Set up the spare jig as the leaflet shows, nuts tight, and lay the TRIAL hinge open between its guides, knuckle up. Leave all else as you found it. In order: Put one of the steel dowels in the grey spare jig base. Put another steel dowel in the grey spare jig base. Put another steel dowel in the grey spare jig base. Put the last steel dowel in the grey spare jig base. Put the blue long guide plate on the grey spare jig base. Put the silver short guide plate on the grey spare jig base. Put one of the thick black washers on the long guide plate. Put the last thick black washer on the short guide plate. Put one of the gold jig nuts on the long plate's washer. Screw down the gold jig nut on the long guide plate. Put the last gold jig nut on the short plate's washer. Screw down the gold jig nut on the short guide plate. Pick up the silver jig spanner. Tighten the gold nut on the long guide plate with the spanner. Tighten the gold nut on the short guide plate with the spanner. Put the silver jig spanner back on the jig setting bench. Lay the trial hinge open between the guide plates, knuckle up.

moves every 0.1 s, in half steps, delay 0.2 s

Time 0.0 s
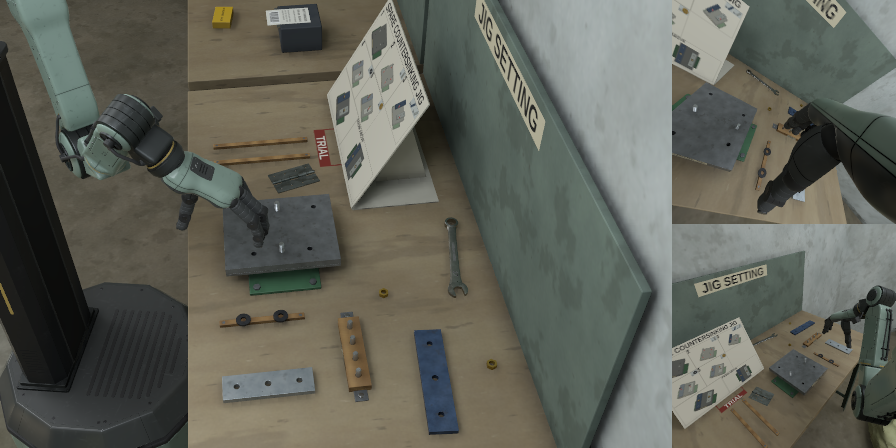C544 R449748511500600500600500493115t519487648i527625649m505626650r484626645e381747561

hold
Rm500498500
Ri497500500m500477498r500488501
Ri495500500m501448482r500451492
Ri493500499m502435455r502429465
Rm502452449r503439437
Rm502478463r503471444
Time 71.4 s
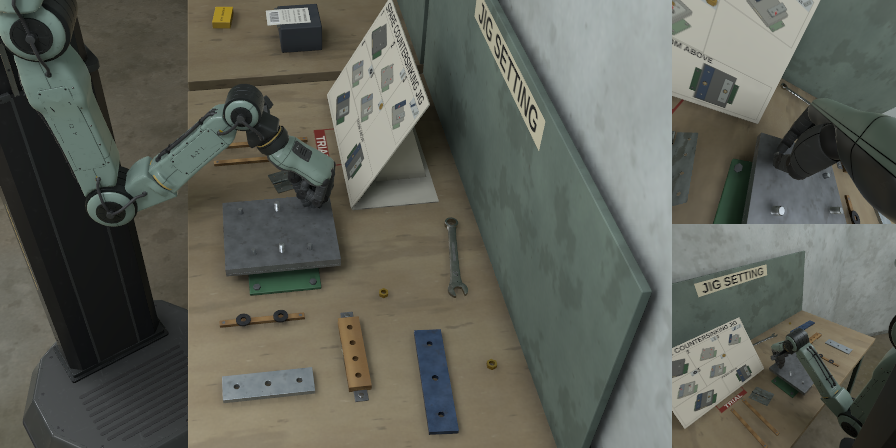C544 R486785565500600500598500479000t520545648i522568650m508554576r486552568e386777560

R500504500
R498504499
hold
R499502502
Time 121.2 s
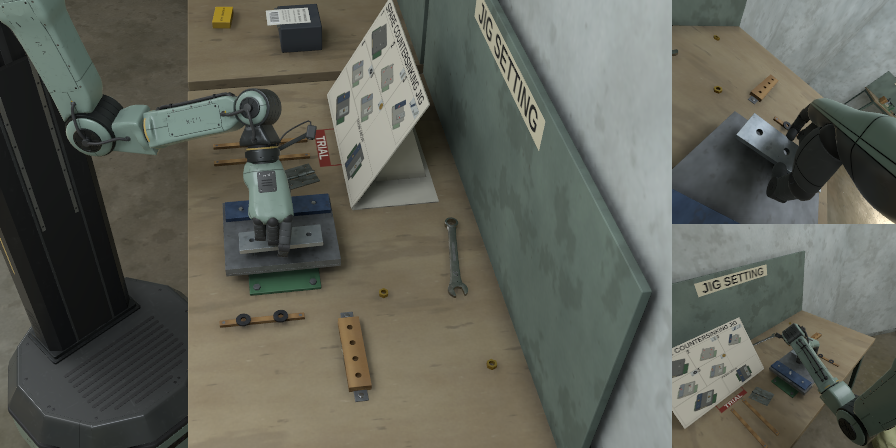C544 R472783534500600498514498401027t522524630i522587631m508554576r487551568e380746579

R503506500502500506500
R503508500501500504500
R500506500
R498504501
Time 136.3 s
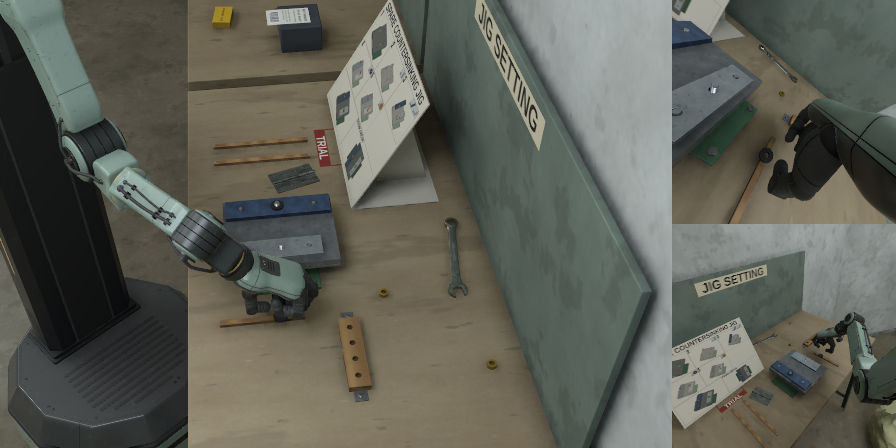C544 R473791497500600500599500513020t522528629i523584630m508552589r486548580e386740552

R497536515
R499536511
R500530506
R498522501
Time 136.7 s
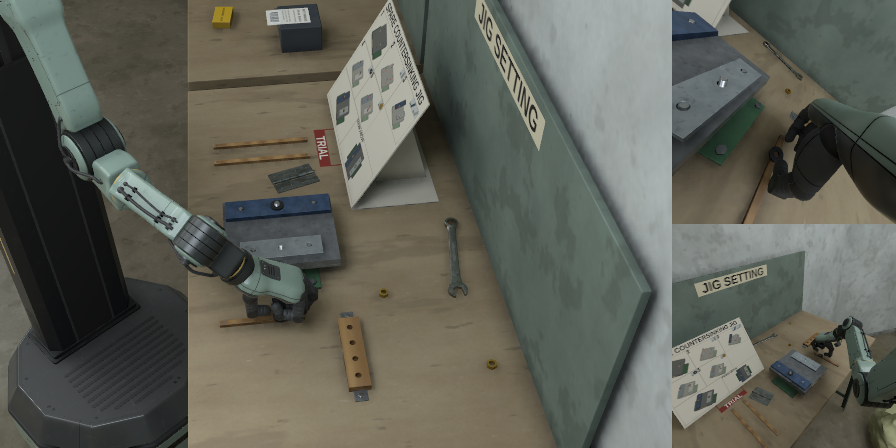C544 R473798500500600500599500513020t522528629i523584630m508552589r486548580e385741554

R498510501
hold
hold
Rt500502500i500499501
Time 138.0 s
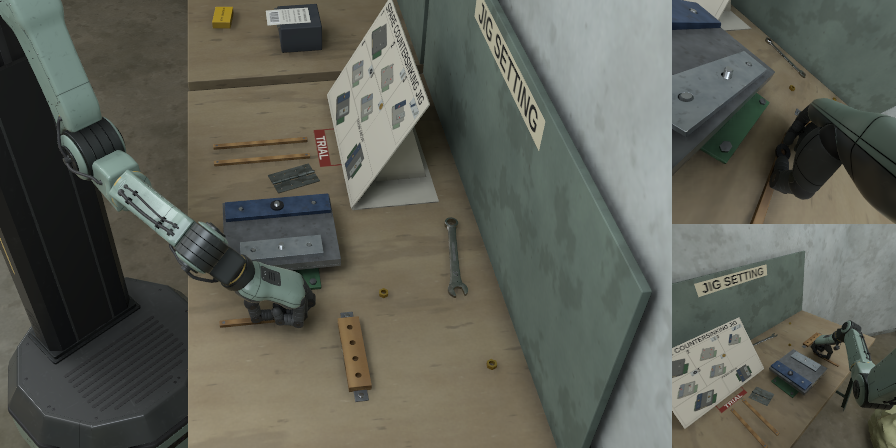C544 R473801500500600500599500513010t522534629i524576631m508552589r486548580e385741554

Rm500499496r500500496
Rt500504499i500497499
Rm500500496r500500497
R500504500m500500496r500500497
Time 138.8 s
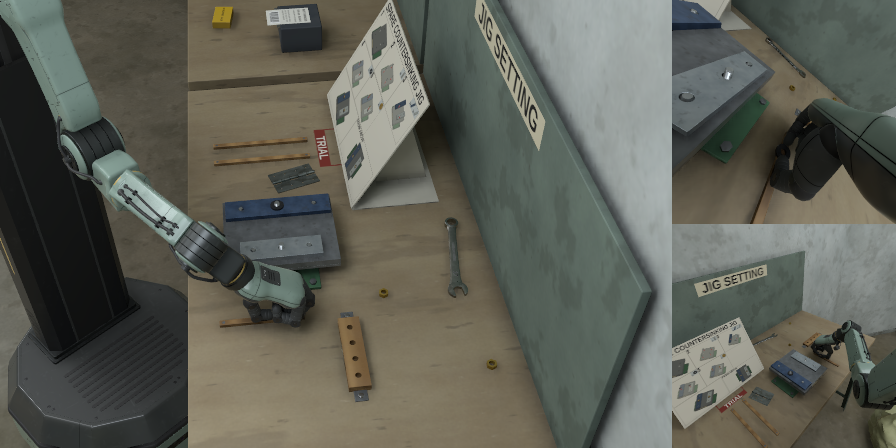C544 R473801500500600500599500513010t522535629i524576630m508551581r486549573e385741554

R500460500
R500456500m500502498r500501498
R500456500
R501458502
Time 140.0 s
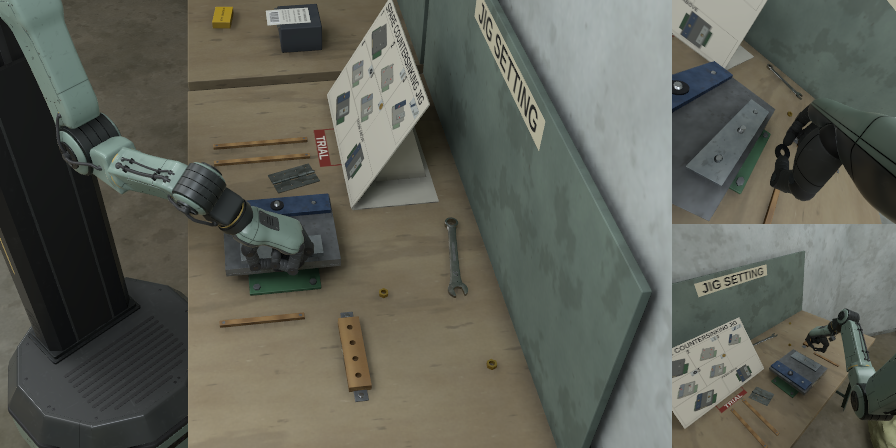C544 R473780519500600499599500513011t522535629i524575631m508554578r486551569e380745564

R498512559
R499522530
R501516510
hold
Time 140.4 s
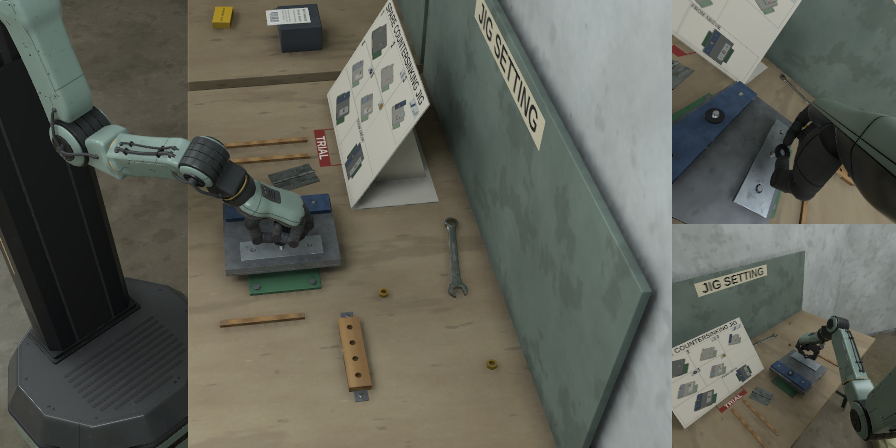C544 R472782533500600499599500513011t522535629i524575631m508554578r486551569e375747571

hold
hold
R500502500
R500508500
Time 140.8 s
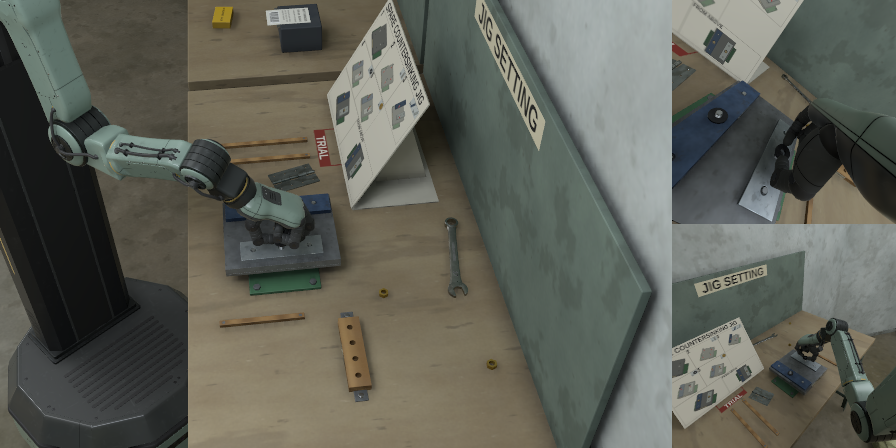C544 R472783533500600500599500513011t522535629i524575631m508554578r486551569e374747572

R500510500
R500510500
R500510500
R500512500
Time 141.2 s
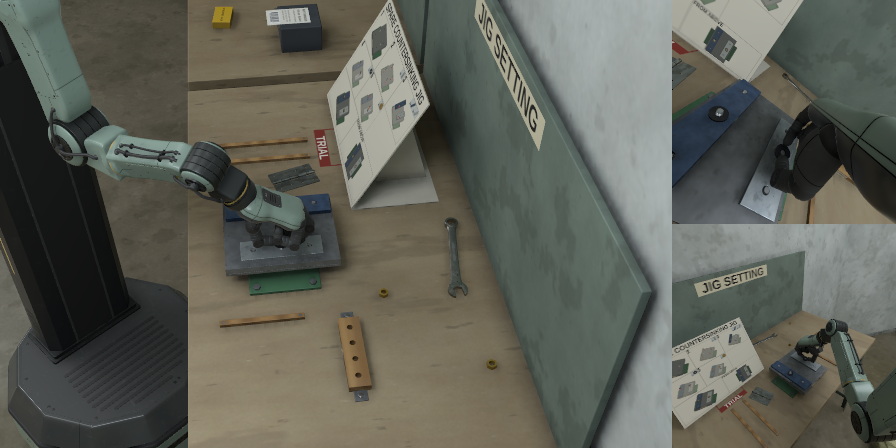C544 R472785533500600500599500513010t522535629i524575631m508554578r486551569e374747572

R500510500
hold
hold
hold
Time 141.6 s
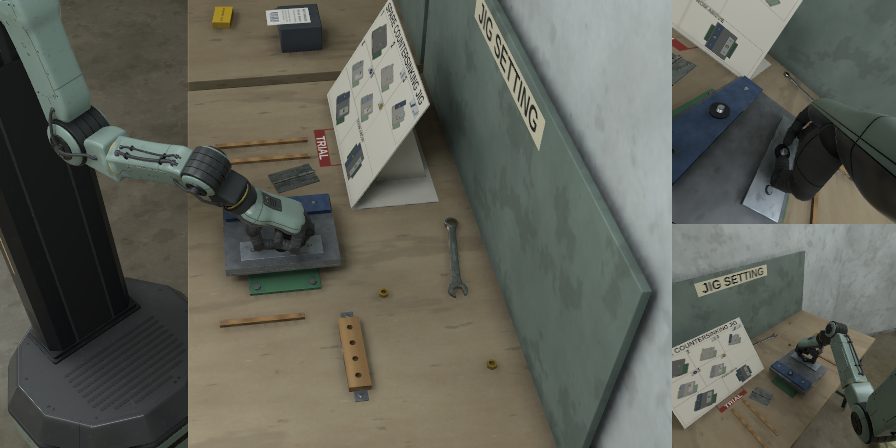C544 R472787533500600500599500513010t522535629i524575631m508554578r486551569e374747572

Rt501501499i500498499
Rt500499500i500499500
Ri500501500
hold
Rt500499500i500502500
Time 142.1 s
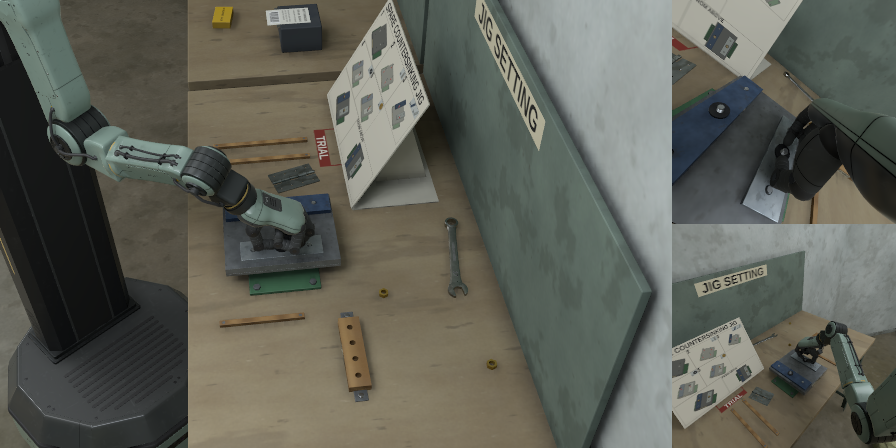C544 R472787533500600500599500513011t522534629i524575631m508554578r486551569e374747572

Rt500496500i499506500m500499505r500499505
Rt500494500i499508500m500499508r500499506
Ri499506500m500499509r500498508
Rt500498500m500500507r500499506
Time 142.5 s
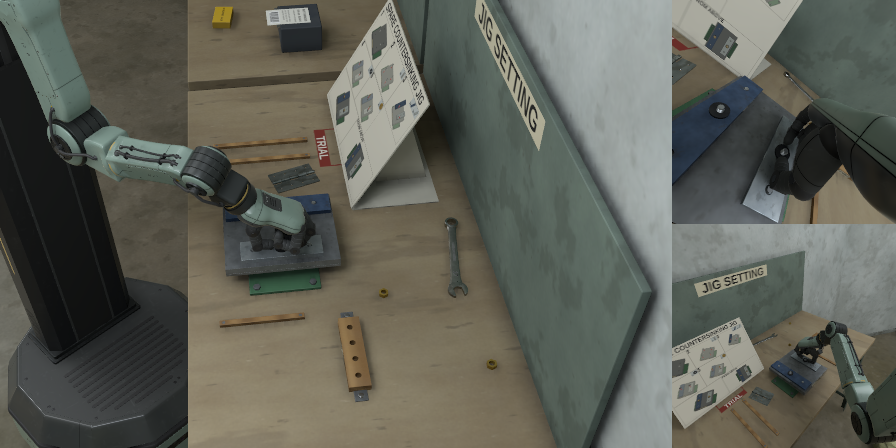C544 R472787533500600500599500513015t522532629i523579631m508553580r486550572e374747572

hold
Rr500500502
hold
Rm500500501
hold
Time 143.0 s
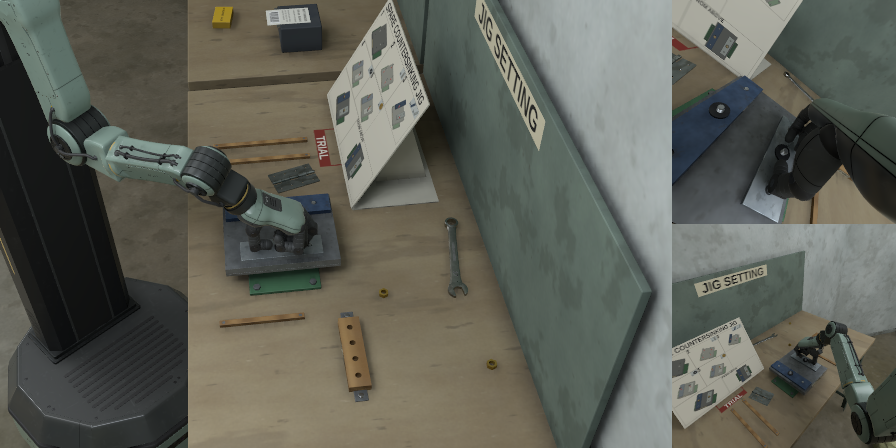C544 R472787533500600500599500513021t522529629i523584631m508553589r486549579e374747572

hold
R502480499
R509460495t500502500i500499500
R537462485500506500500t500503499i500498499m500500499
R566478473500514500500t500501500i500498500m499500500
R585490465500518500500i500499500
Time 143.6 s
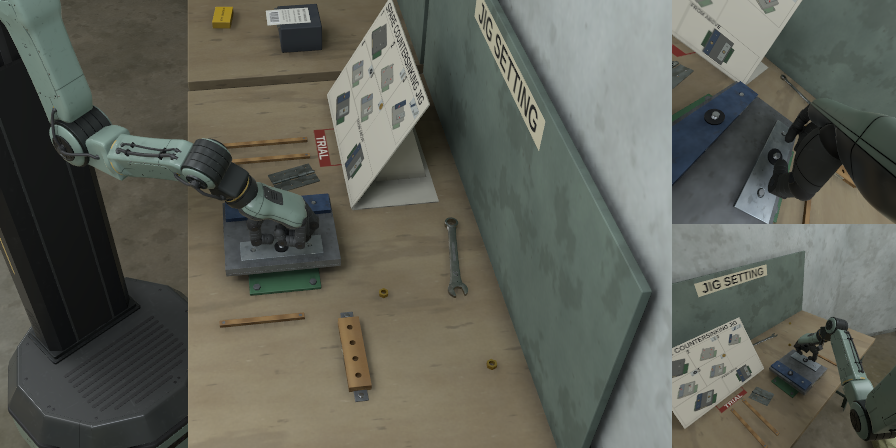C544 R476781532500600500599500511019t522530629i523583630m508553589r486549579e377746570

R590500461500518500500t501503499i501496499m500500499r500500499
R588510462500516500500t500501500i500499500m500500501r500500501
R587516463499516498500
R586524462499518498500t500504499i500496499m500500499r500500499
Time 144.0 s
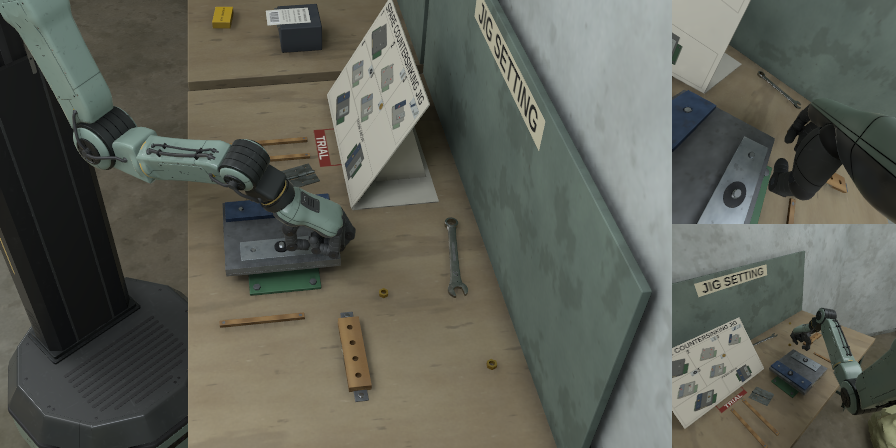C544 R495781524499600501600501498015t522532628i523580630m508553589r486549579e393741562

R584530463497518497500t500500501i500499500m501500500r500500499
R579532467497516497500t500501500i500498500m500500499
R571532469497514497500t500499501i500501501m500500501r500500501
R549530480497510497500
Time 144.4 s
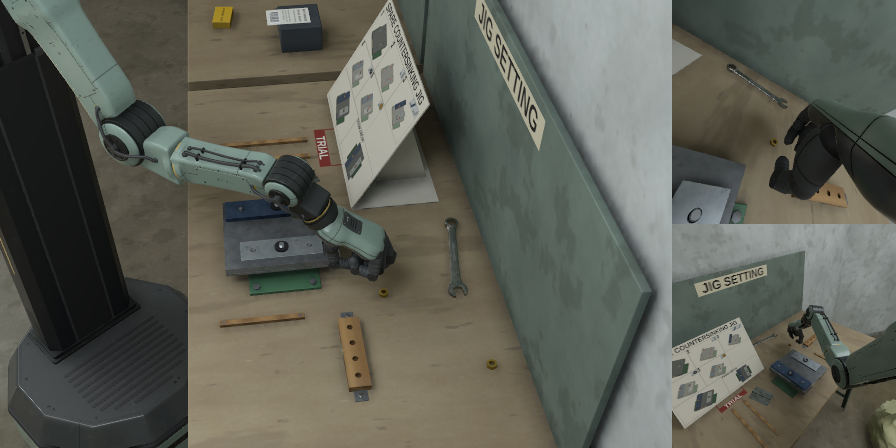C544 R514787515499600501599501485013t522533629i523579630m508552589r486549579e408732556

R523528491i500501500
R507518496
R502506499500502497500
hold
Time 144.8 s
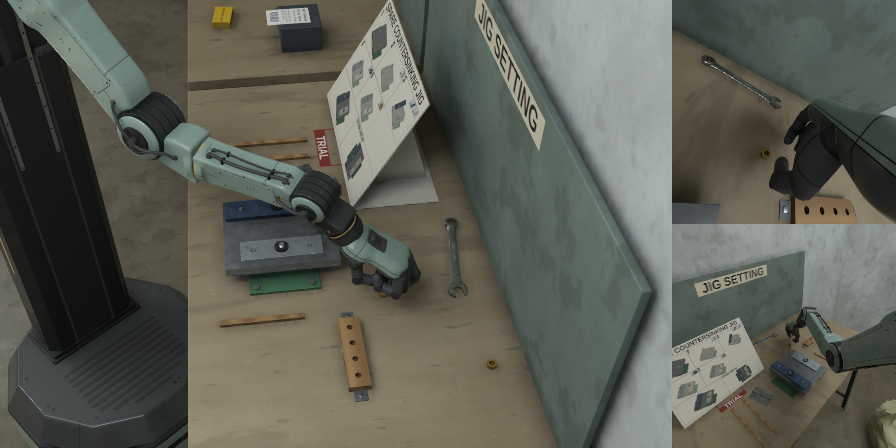C544 R521793512499600500598501481014t522533629i523579630m508553590r486549580e415727553

hold
hold
hold
R497500500
hold
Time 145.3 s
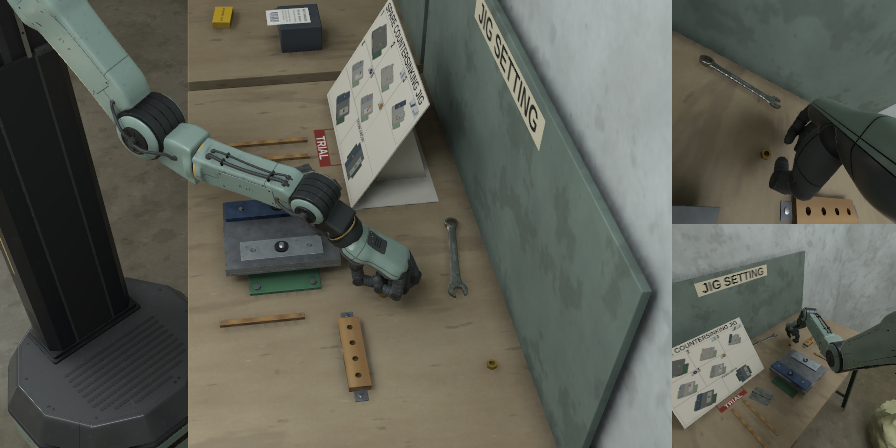C544 R521793512500600500598500480014t522533629i523580630m508553590r486549580e414727553

hold
hold
R502516509498488501500
R506530516498478501500
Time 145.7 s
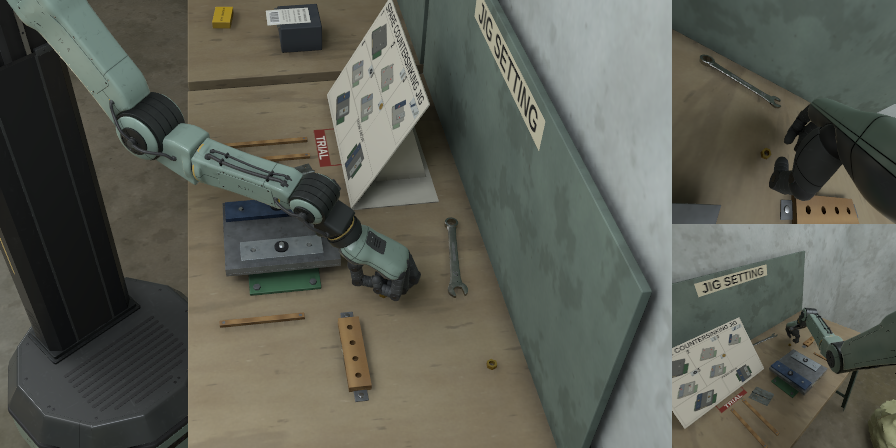C544 R521793512500600500598500480014t522533629i523580630m508553590r486549580e414728553

R506536516500478500500
R503534513500482500500
R501528507500490500500
R500520503
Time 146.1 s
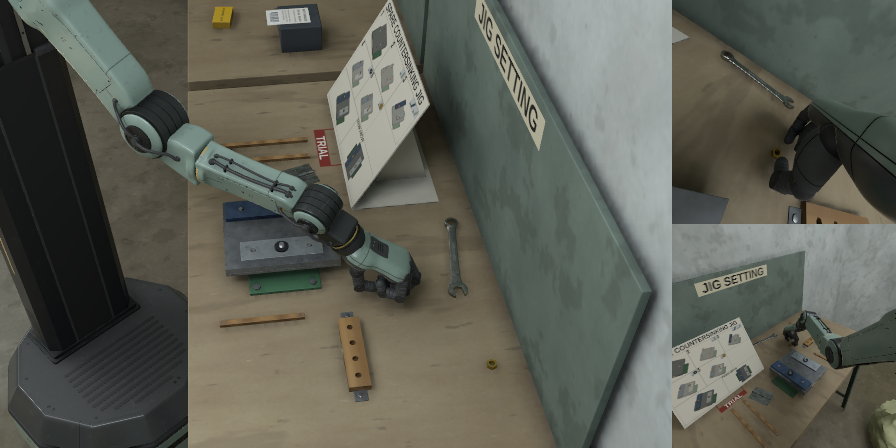C544 R522799515499600499600501495014t522533629i523580630m508553590r486549580e416726552

R500510500
hold
hold
Rt500502500i500499501
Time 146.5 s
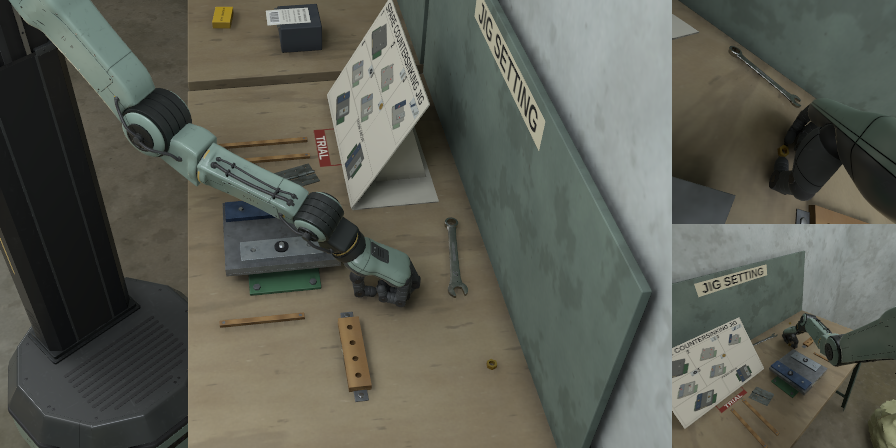C544 R522803516500600499600500497014t522533629i523579630m508553590r486549580e418724551

Rt500505500i500496501
hold
Ri500496501
Rt500502500i501496501
Ri501496501
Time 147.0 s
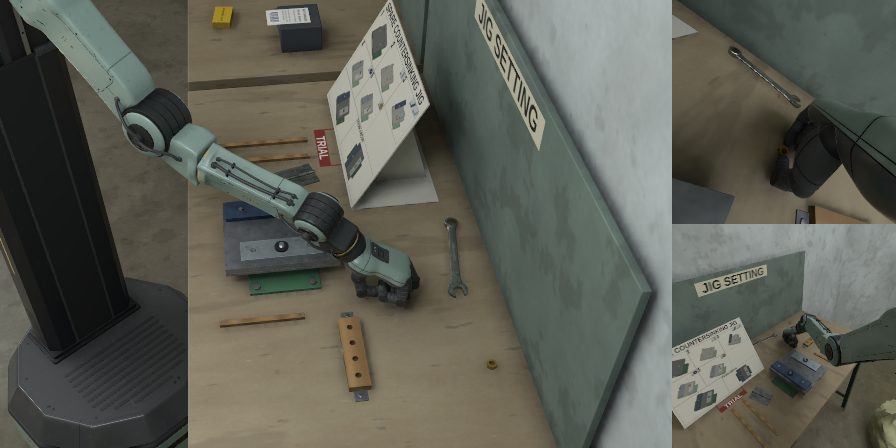C544 R522803516500600499600500497008t522537629i524576630m508553590r486549580e418724551

Rt500502500i501495501
Rt500502500i500495500
Rt500499499i500499499
Rt500502498i500498498m500500497r500500497
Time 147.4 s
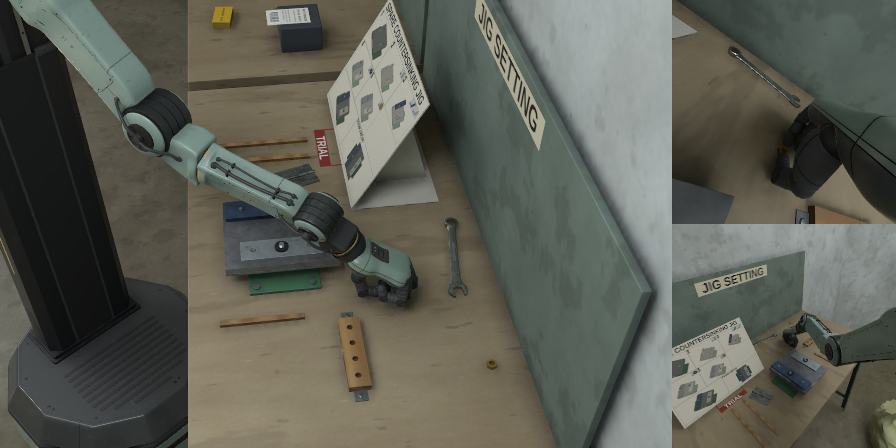C544 R522803516500600499600500497004t522539629i525572631m508553590r486549580e418724551

Rm500499496r500500496
Rt500505498i500497499
Rm500500496r500500497
Rm500500496r500500497
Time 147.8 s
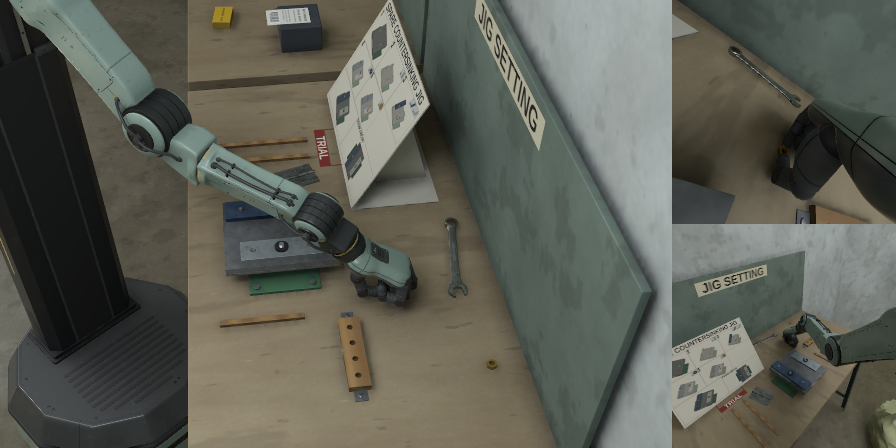C544 R522803516500600499600500497004t522539628i524571629m508552586r487549576e418724551

Ri501496499m500500496r500500497
R498500501t501503499m500500496r500501497
R498486501m500500496r500501497
R497468503
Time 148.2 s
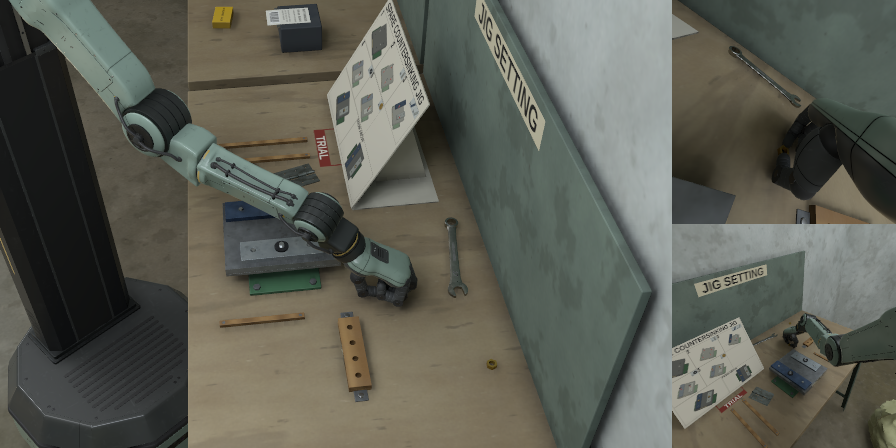C544 R522803516500600499600500497003t522539628i524571630m508552582r487549573e418724551

R492456509500498500500t500504499i500496499m500501497r500501497
R483456520500496500500
R470458533500494500500
R461458546501492502500m500501498r500501498
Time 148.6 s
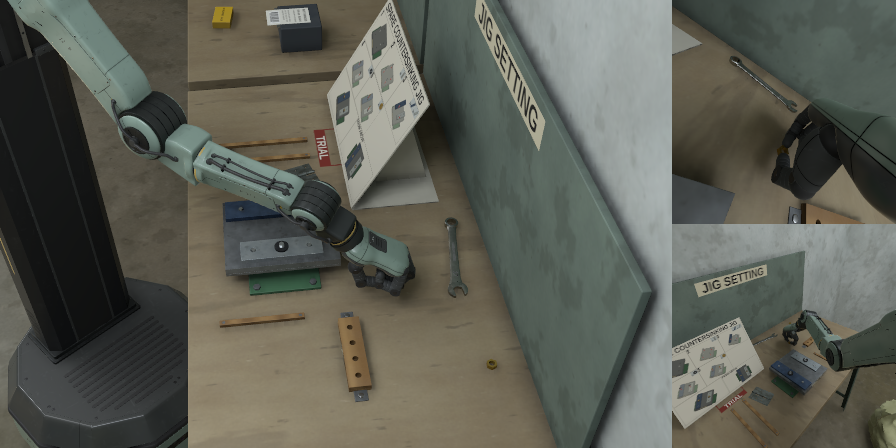C544 R520794518500600499600500499003t522539628i524570631m508553577r486550569e413728554

R450458555501490502500
R442458562501488502500
R433464567501488502500
R427472569501488502500
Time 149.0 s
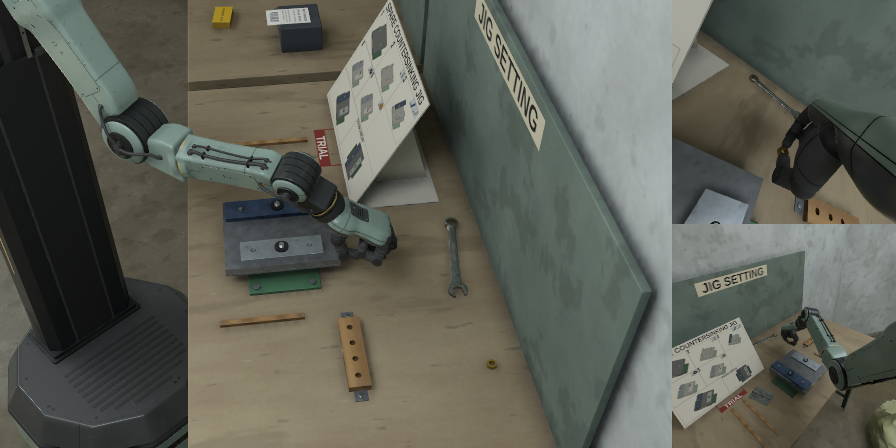C544 R509785530500600499600500506004t522539628i524570631m508554576r486551567e402737561

R423480567501490502500
R419488566503490503500
R416494565503490503500
R415498564501490502500
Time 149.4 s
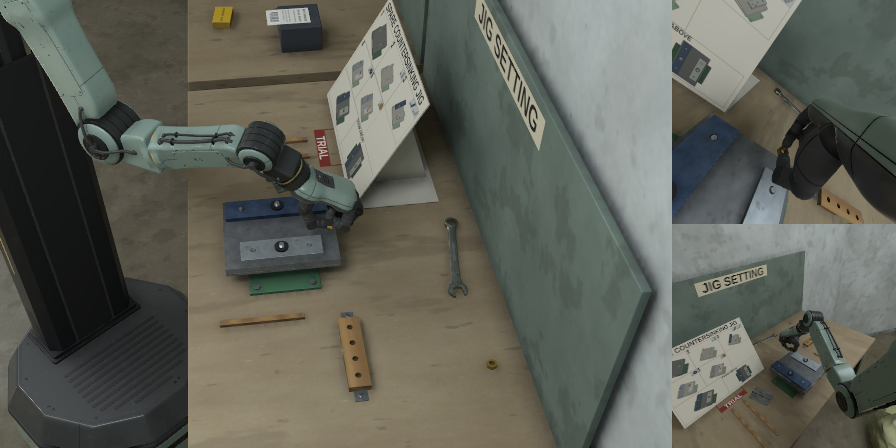C544 R492780545501600499599500513004t522539628i524570631m508554575r486551567e386744570

R417500563501490502500
R420502560503492503500
R436508549503494503500
R462520529501496502500
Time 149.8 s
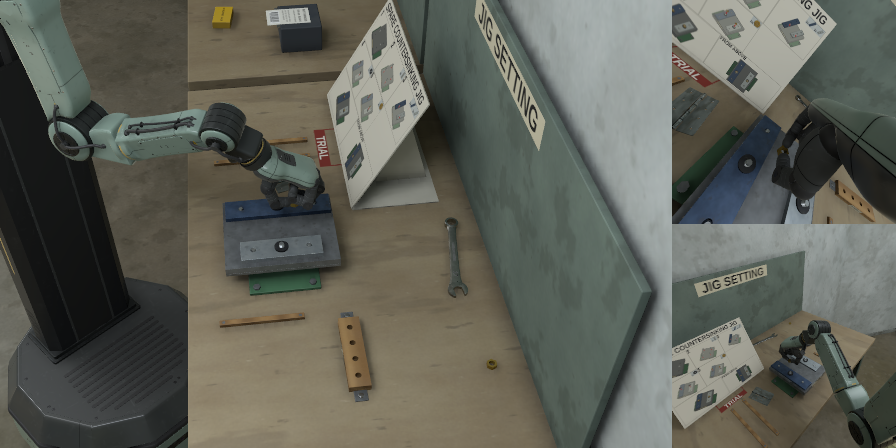C544 R476779557501600499598499520004t522539628i524570631m508554575r486551567e373748576

R482520513
R495512504501498502500
hold
R500500500
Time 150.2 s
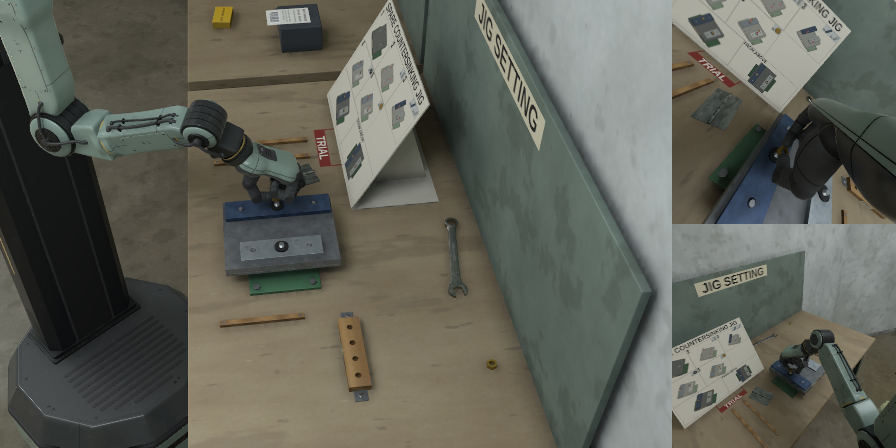C544 R468783563500600499598500522004t522539628i524570631m508554575r486551567e362749581

hold
hold
R500506500t501504499i501495498
R502512499
R502512499
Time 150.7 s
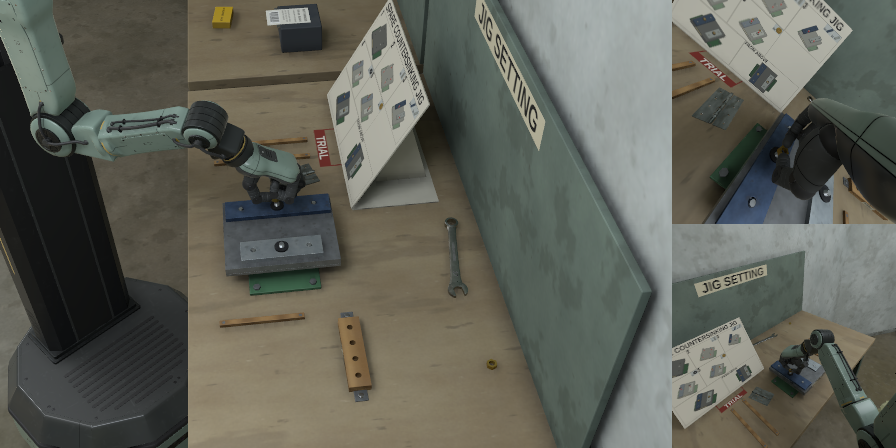C544 R468783563500600500597500522004t522539628i524570631m508554575r486551567e363749581

R500508500500504500500
R497506500500526500500i501495497
R497506500500546500500
R494506500500554500500
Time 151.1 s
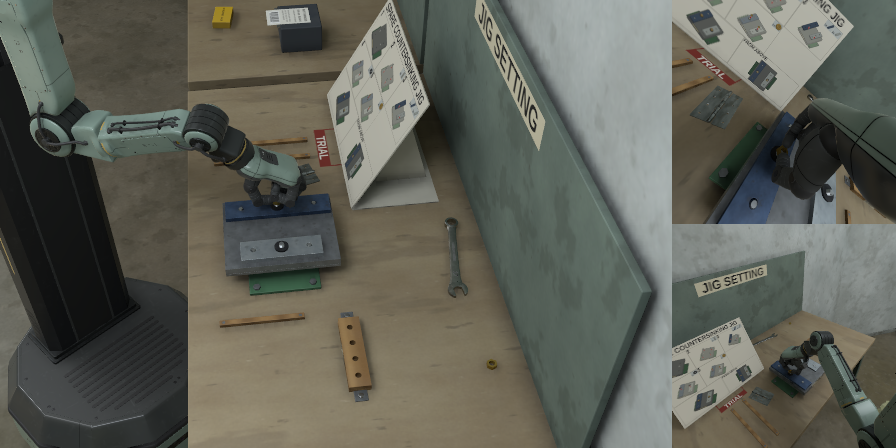C544 R469785562500600500599500514003t522540628i524570631m508554575r486551567e361749581

R494506500500558500500
R496506501500558500500
R496506501498556501500
R496506501498556501500
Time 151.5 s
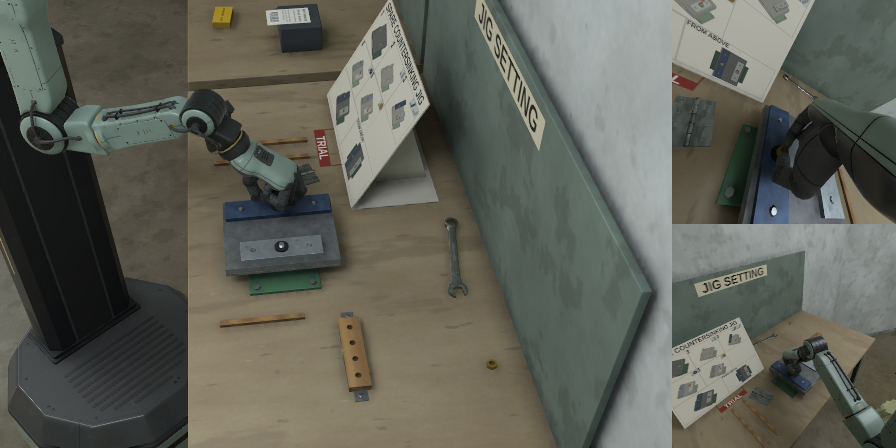C544 R468785562500600500596500471003t522540628i524571630m508554575r486551567e356749583

R496506501500558500500
R496506501500558500500
R497506503498556501500
R497504503498556501500
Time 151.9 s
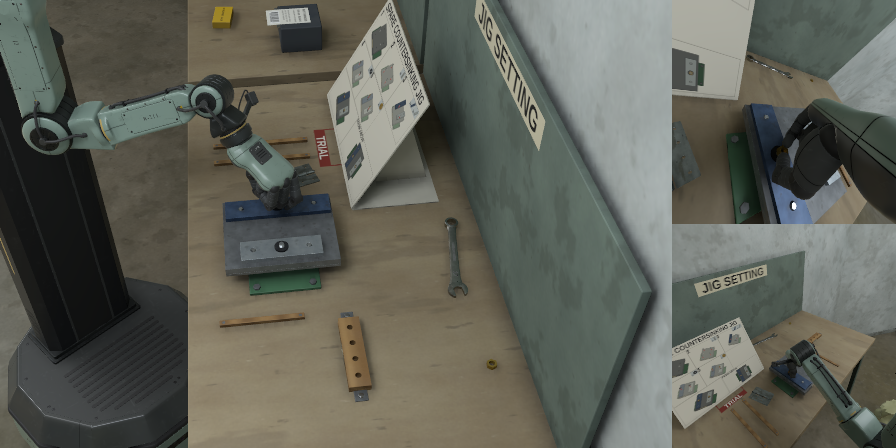C544 R467785562500600501575500433003t522540628i524571630m508554575r486551567e358749582

R497504503498554501500
R498504501498534501500
hold
hold
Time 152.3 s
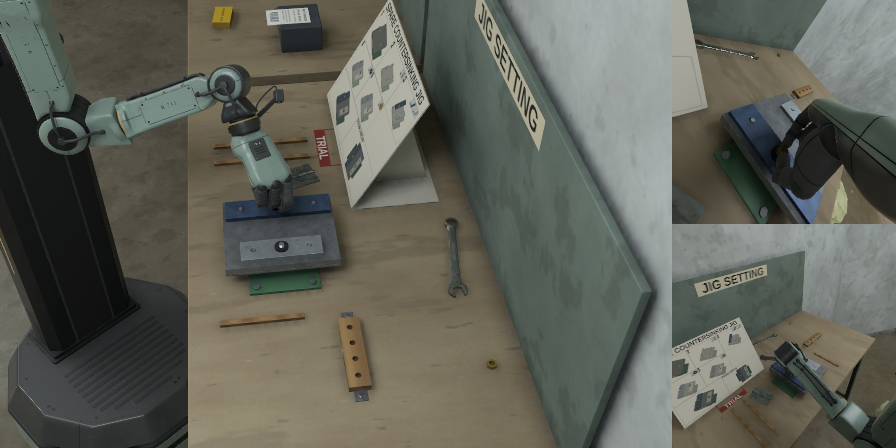C544 R467785563500600500547500412003t522540628i524571630m508554575r486551567e365749583

R500500500500500500500
hold
hold
hold
R500500500
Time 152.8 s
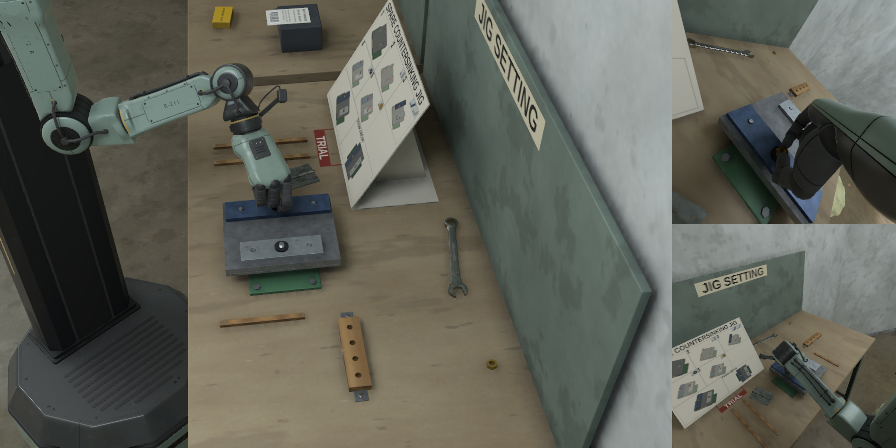C544 R467785563500600500546500411003t522540628i524571630m508554575r486551567e366749583

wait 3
Rt501503499
Rt500501500i500498499
Rt500499500i500501500
hold
Rt500499500i500501500
Rt500499500i500501500
Rt500498500i500502500
Rt500495501i499504500
Rt500496500
Rt500498500i499503500m500499506r500498505
Rt501501500i500502500m500498509r500499506
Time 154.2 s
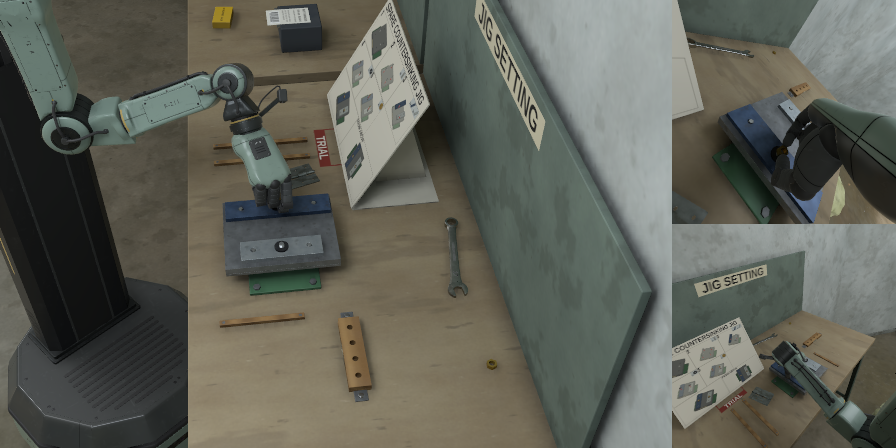C544 R467785563500600500546500411011t522535629i524575631m508554575r486551567e366749583

Rm500499510r500500508
Rt500501500m500500507r500499507
Rm500500505r500499506
Rr500498504
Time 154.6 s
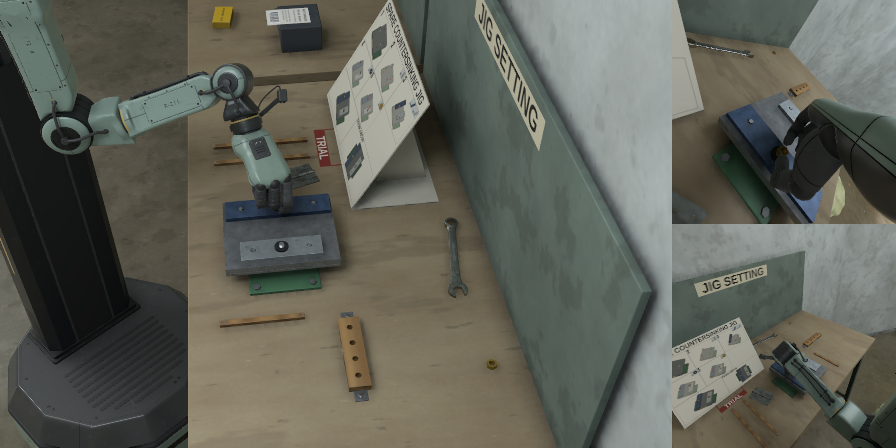C544 R467785563500600500546500411010t523535629i524577631m508552585r486550574e366749583

Rm500500502
R499502493
R497508481501500502500
R504508483
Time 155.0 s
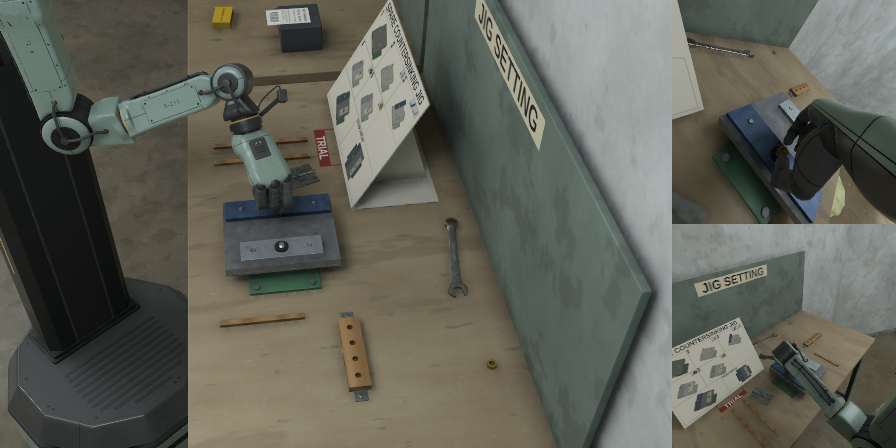C544 R467785562500600500546500411010t522536629i524577631m508552589r487548580e366749582

R520504499t500501500
R526502515
R522502526
R506502526t503503499
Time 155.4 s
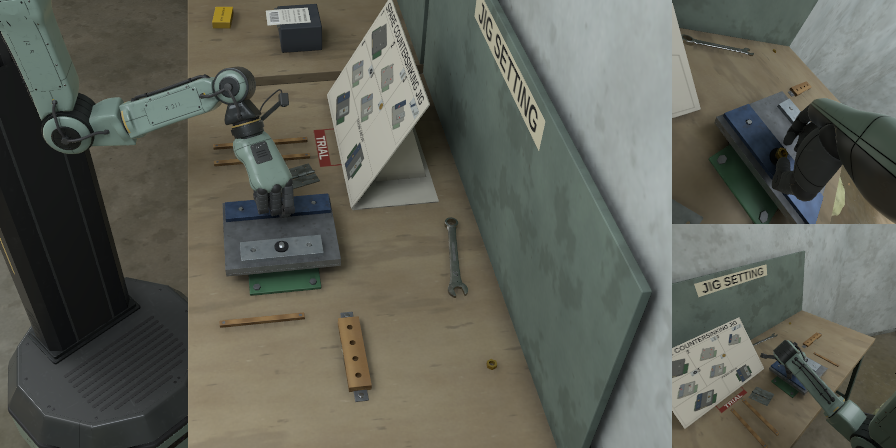C544 R469786562500600500546500411012t520534630i524577631m508552589r487548580e368748583

R484500521
R470498507t501500500
R465498493t500499500
R472500482
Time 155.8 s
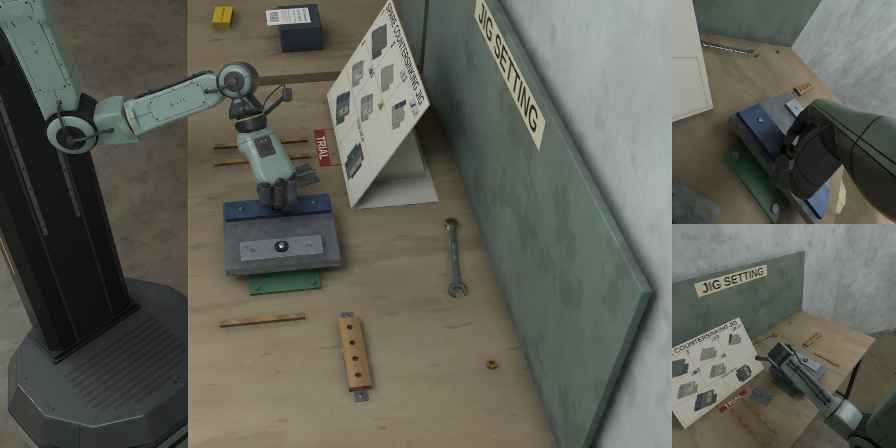C544 R467786566500600500546500411011t523536629i523580632m508552589r487548580e366749583

R484502475t499500500i500494498
R502500475
R519500479i500499500
R529500491
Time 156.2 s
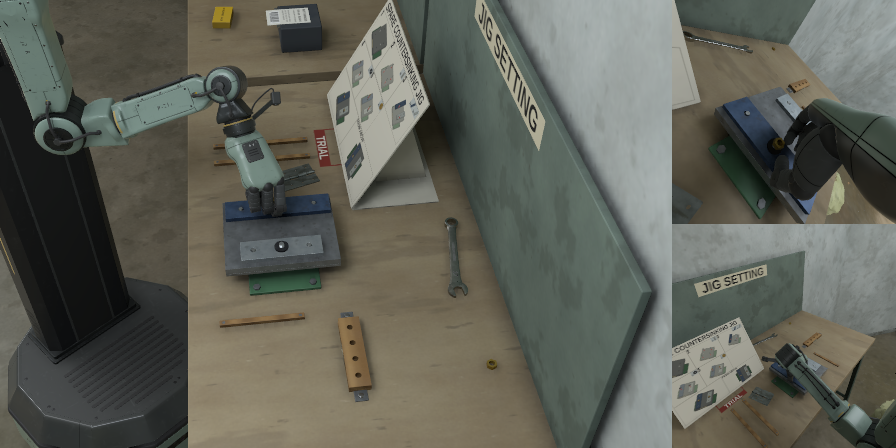C544 R463786562500600500546501411010t522535629i523577630m508552589r487548580e362749582

R532500507i500501500
R527500519
R520498527t505503499
R506500526t505503498
